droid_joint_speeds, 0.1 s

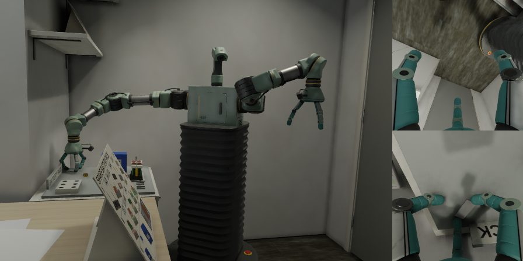R joints 85 76 -114 65 -99 75 152, 398 -650 17, 0 0 -100, 99 -11 0, 56, tips 0 -36 137, 31 18 137, -31 18 138. L joints 99 1 66 106 18 142 102, 330 501 334, 0 0 -100, 0 -100 0, 142, tips 0 82 147, 71 -41 147, -71 -41 147. Torso joints 321. Base. Camera 1740 537 470, -93 -35 -13, -36 93 3

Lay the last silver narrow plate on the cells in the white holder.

[0.00, 0.00, 0.00, 0.00, 0.00, 0.00, 0.00, 0.61, 0.000, 0.000, 0.000, -0.016, -0.007, -0.021, 0.007, -0.002, -0.027, 0.00, 0.00, 0.00, 0.00, 0.00, 0.00, 0.00, 0.00, 0.000, 0.000, 0.000, 0.000, 0.000, 0.000, 0.000, 0.000, 0.000, 0.000, 0.000, 0.000, 0.00]
